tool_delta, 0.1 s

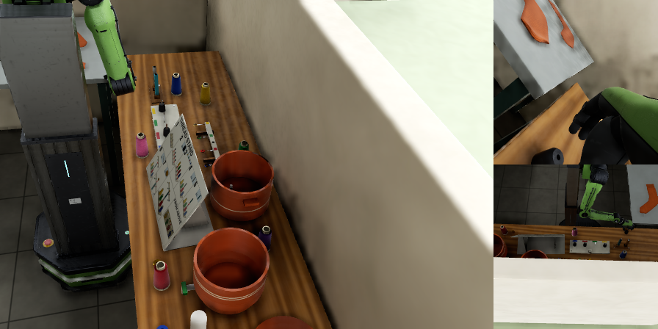R -474 1248 1867, 20 93 30, -45 -18 87, 45, tips 15 17 124, 24 76 126, 6 77 125, -10 40 66. Camera 1316, 6 69 72, 100 -9 0

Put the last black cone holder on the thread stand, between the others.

R501499503500500500501t500500500m500500500r500500500
